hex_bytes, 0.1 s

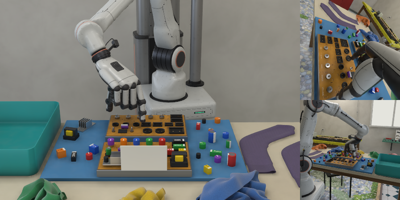R -90 598 1387, 0 100 0, 79 0 -61, 88, tips 22 -9 176, 22 139 178, 9 62 106, -14 57 94, -30 56 85. Base. Camera 684, 0 37 93, 100 1 0

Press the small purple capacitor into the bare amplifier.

7C88208087FE7FA69178E8028128008017B6802800800800800800800800800800800800800
